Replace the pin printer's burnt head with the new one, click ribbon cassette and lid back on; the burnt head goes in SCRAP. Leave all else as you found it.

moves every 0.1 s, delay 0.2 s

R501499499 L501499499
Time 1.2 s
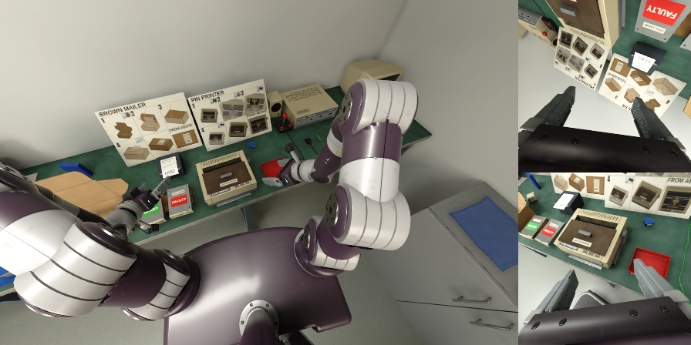C558 R513658349441570541560503580094e545551310 L408648332510543590407536494094e408555275

hold
Re500500501 Le506501497
R500500499500500500460 L500500499500500500466
R500500501498501499460 L505501503499499500500
R500500504494504498460 L512504509498498500500
R500501508490507497476 L518509513495496499500
R500502510488509496500 L523512516492494499500
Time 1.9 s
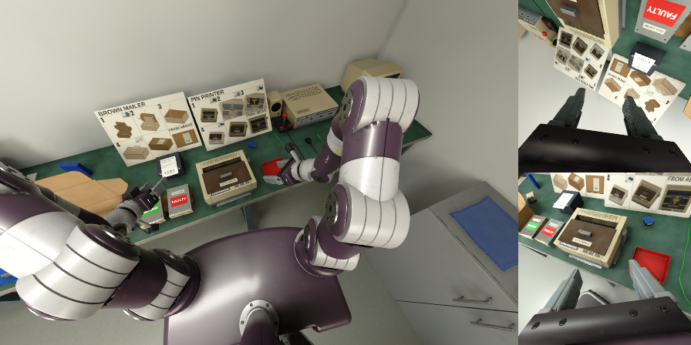C558 R513658349442571540560504580064e544550310 L409648332510543590407536493060e410554275

R500503511488511495500 L525512517490493498500e534497518
R500503510488513494500 L524511516489492497500e537495514
R501503510489515493500 L522511513488491496500
R501504509491515493500 L519511511487490496500
R500504509493516493500 L518511511487489495500
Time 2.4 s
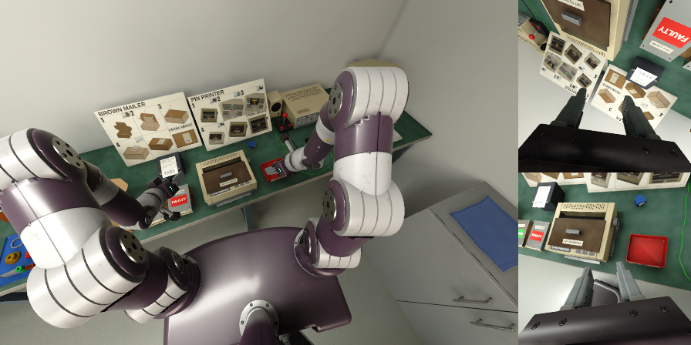C559 R512660354455583533575514565040e538547312 L420654341502556583410537477060e424554285

R500504509494516493500 L517509510487489494500
R501505509495516493500 L515508508487489494500
R501504509497517493500 L514507507487489493500
R501504509499518494500 L514507506487489493500
R501504509500518494500 L513506505488489492500
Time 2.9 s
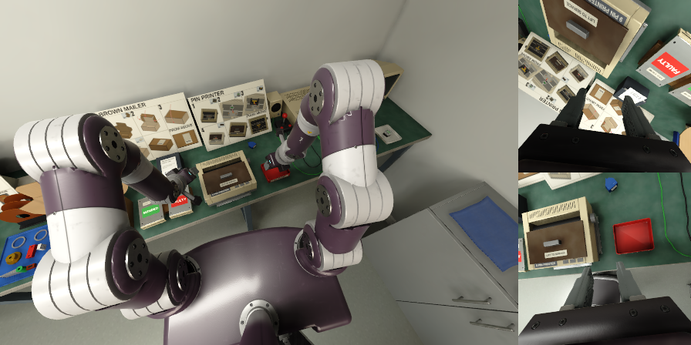C558 R513663360476592531592511538040e531547314 L430661348493574566421537450060e438551291

R501504508501518494500 L513506505489489491500
R501504508502518494500 L513506505489489491500
R502505508504517495500 L512505504490490491500
R502505508505517495500 L511504504491491491500
R501505508506517496500 L510504503491492492500
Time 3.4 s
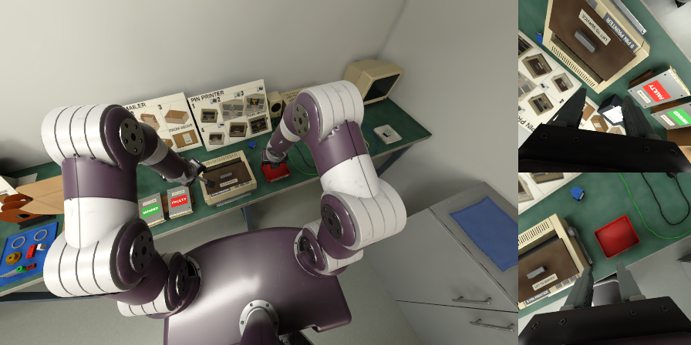C558 R513666365498593536600500504040e526554309 L437665351494589546440534427060e443551296

R501505508508517496500 L510505503492491491500
R501505508509516497500 L512505504492490490500
R501504508510516498500 L512504505492490489500
R501505508510515499500 L512504505492490488500
R500504507510513499500e492515502 L512504505492489487500
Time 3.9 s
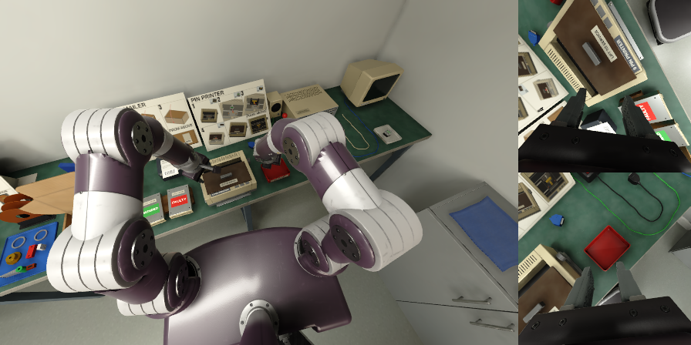C558 R514669371518588545596494472040e522565305 L443668354503595530460528413060e444555299

R500503505509510499500e493511502 L511505504493489487500e497507507
R501502503507506500500 L511505504494489487500
R501501501504503500500 L512504505494489487500
R500499499 L512504505494489487500
L511505505495489486500
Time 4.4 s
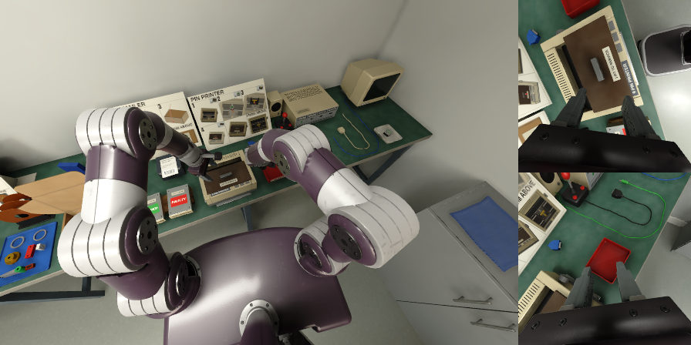C559 R515671374530579553588499452040e519572305 L449670356520596518485521403060e442559304

L511505505496489486500
L511506505496489486500
L511506505497489486500
L510507505498489485500
L509508505498489486500
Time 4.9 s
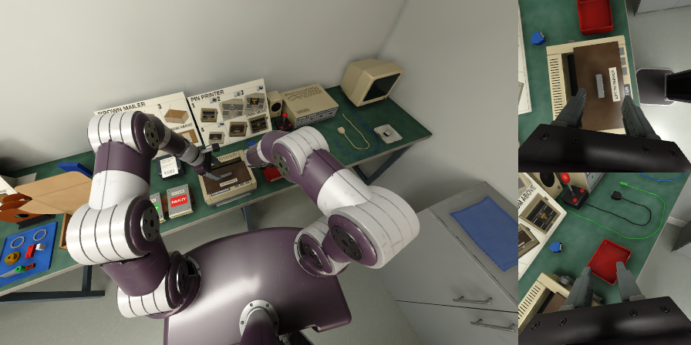C559 R514671374530579554587500451040e519573305 L455673359539591515508513401060e438566310

L509508506498489487500
L509507506500490487500
L507506504500492489500
L505504502500495493500
L503503500500497496500
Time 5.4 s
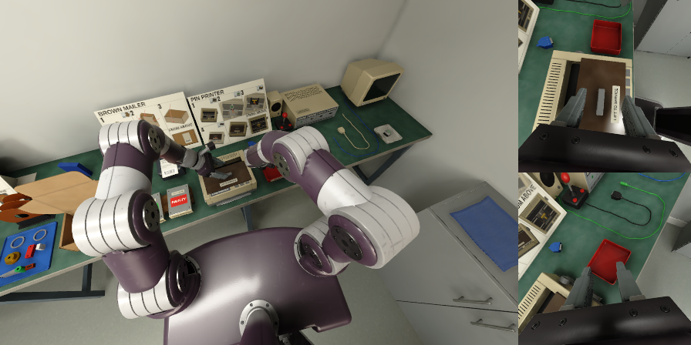C559 R514671374530579554587500451040e519573304 L460678363560577522532502405060e434576313

hold
hold
hold
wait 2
R501499499 L501498498
hold
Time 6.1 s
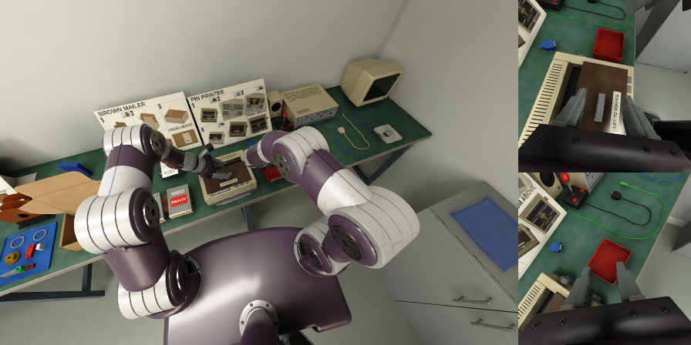C559 R514671374530579554587500451040e519573305 L462680364564573525537500407060e433579314

R501499498
hold
hold
L500508501501500501480
L500516502
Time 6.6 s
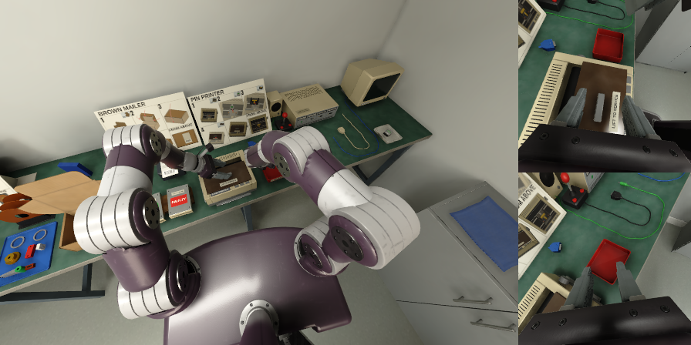C559 R515671374530579554587500451040e519572304 L462680364564573525537500407060e433579314

L501518502
L502516501
L502513500
L502509499
L501505499
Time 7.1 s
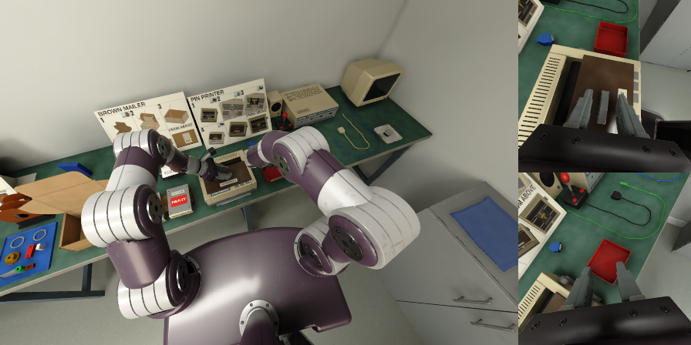C559 R515671374530579554587500451040e519572304 L462688365563573525537500407040e433585316

L501501499
hold
hold
L500499499500500500460
hold
hold
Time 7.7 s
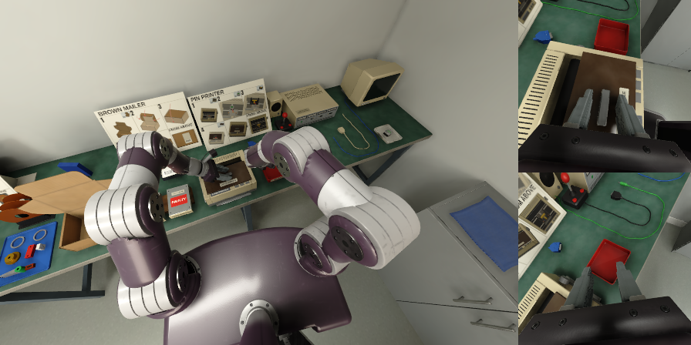C559 R515671374530579554587500451040e519572304 L463690365563573526537501407040e433587317

hold
hold
L501497498
L501494497
L501491497
L501488496
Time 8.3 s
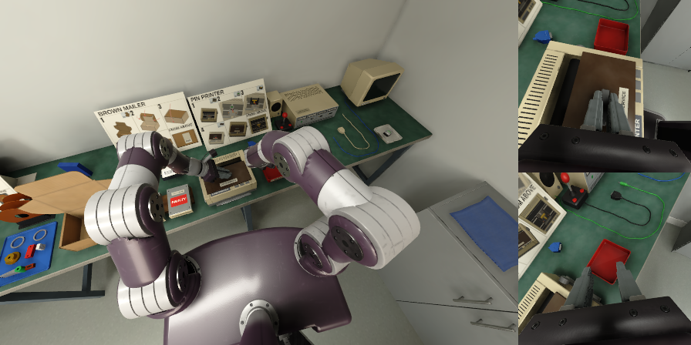C559 R515671374530579554587500451040e519572304 L463690365563573525537500407013e433587317

L501488496
L501493498
hold
hold
hold
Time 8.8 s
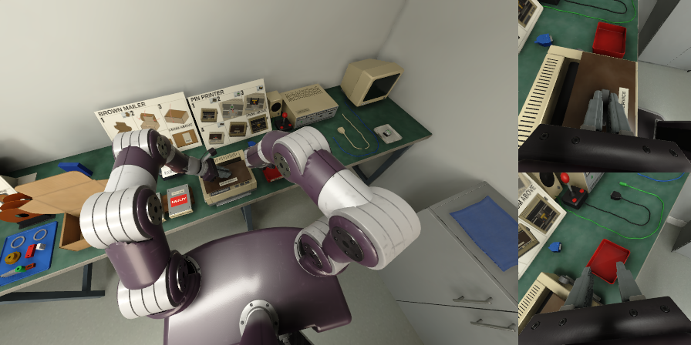C558 R515671374530579554587500451040e519572305 L463686365563573526537501407013e433584317

hold
L501498498
hold
L499491499500499500500
L496479498500497500500
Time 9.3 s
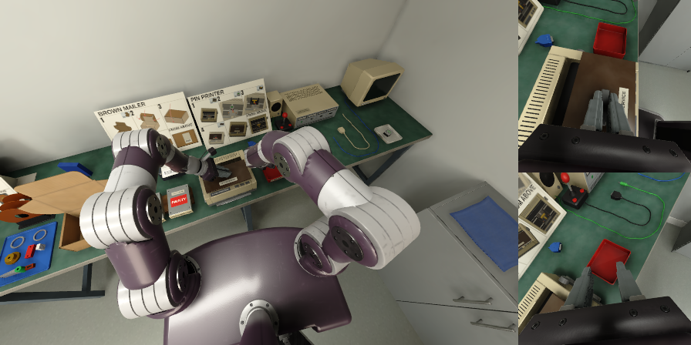C559 R515671374530579554587500451040e519572304 L463686364563573525537500407013e433584316

R494499498499498500500 L487472493500494500500
R483499495499495501500 L472471487500489500500
R471500492498490501500 L459477482500485499500
R463501491497485501500 L453486480500483499500
R460501492496483502500 L451493480500482500500
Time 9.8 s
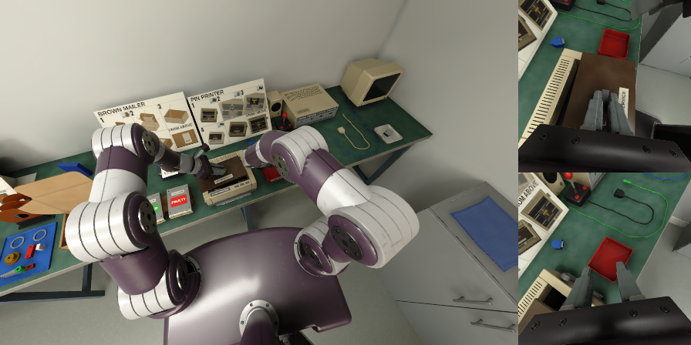C559 R511671373528579554589500454040e518572304 L456676362560573532547501411013e430574309

R461501492495482502500 L452497481499481500500
R464501492495482502500 L453498480499481500500
R465502492496482502500 L451498479499481500500
R466503491496482501500 L452499479500483500500
R467503491495482501500 L456499480500486501500e483501480
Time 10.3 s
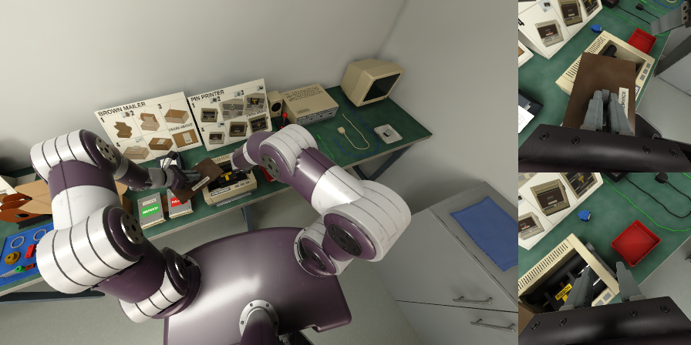C559 R491672370510584554598499483040e513570304 L430671352547572551573500432013e419567296

R466506491495482501500 L463499483499489501500e487501483
R467509491496482500500 L474499489499493500500e491501488
R468514492496482500500 L485500493500496500500e494502493
R472520493496484500500e490506507 Le497500498
R480521494497487500500
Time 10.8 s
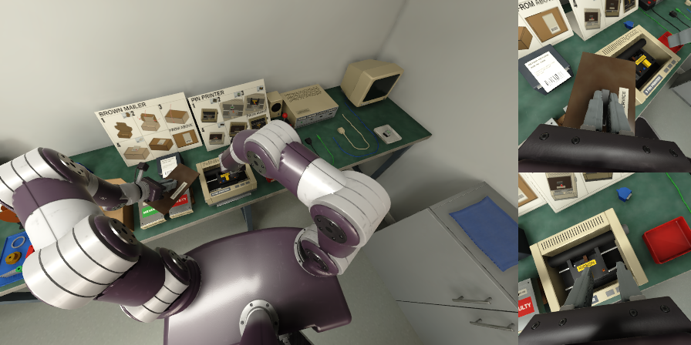C558 R474675366494588548599499513040e505571307 L410672343534573560587500450013e411568287

R488519495498491500500 L502498499
R494512497499495500500
R499504498
R501500499
hold
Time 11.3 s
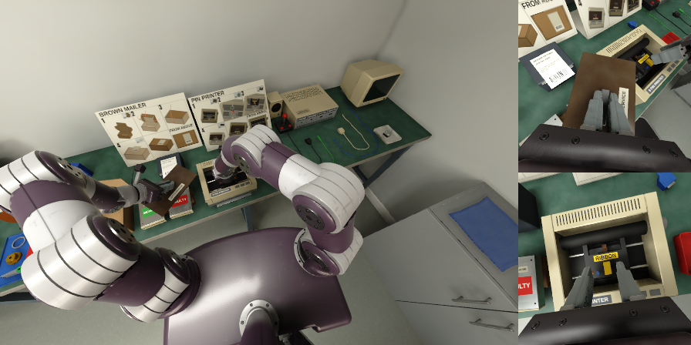C559 R462687363485591540593499536040e499578311 L407672342533573560588500452013e410568286

hold
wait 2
R502499500
L502499500
R502499499
hold
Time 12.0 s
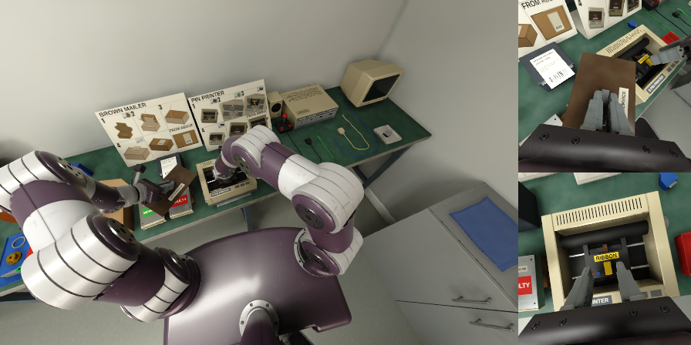C558 R462687363485591540593499537040e499578311 L407672342533573560588500452013e410568286

hold
R503506501500500500477
R505513503
R504515502
R502513501500499501500
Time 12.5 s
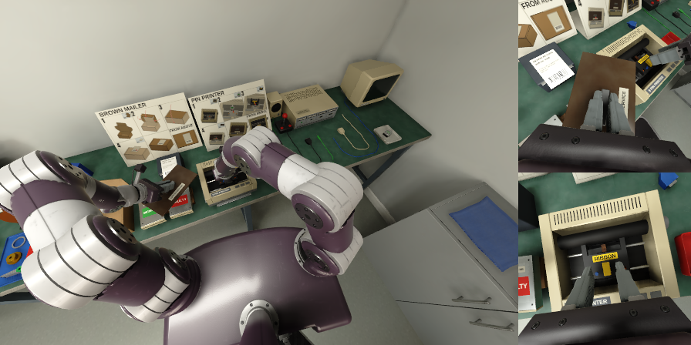C558 R462689364485591540593499536022e499579312 L407672342533573560588500452013e410568286

R501511500
R501509500
R501508500
hold
hold
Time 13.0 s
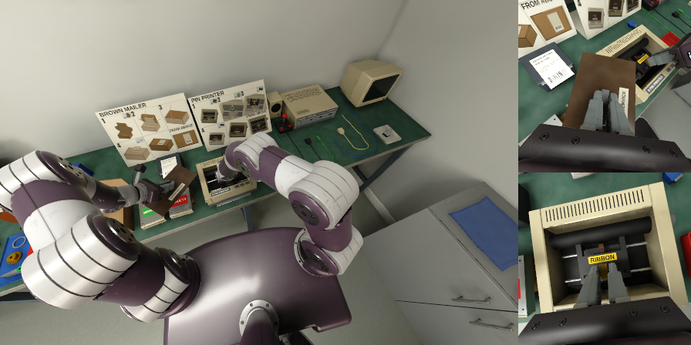C558 R462694365484590540593500537017e498585314 L407672343533573560588500452013e410569287

L500499501
R501507500
R501501500
R501495500499501499500
R500495499500501499500
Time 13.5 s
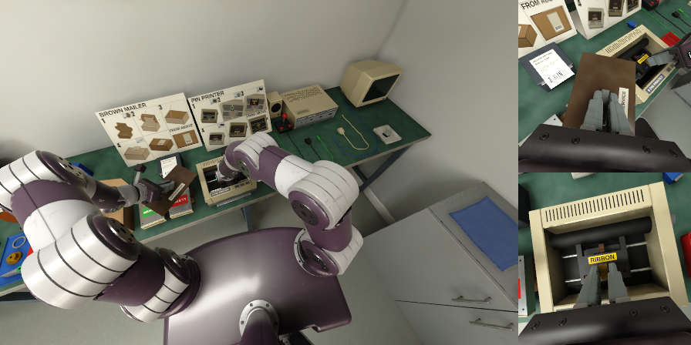C558 R462694365484590540593501537017e499585313 L407672342533573560588500452013e410568287

R500499498500500499500
R501505497500500499500
R502510499
R501511500
R501509500
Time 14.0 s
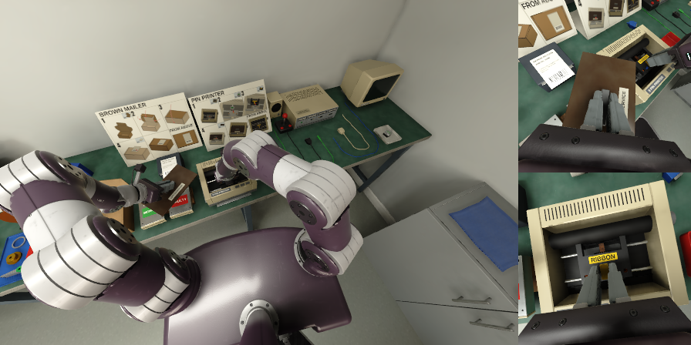C558 R462694364486591539593499536017e498584313 L407672342533573560588500452013e411568286

R500506500
hold
hold
R501506500500500500483
hold
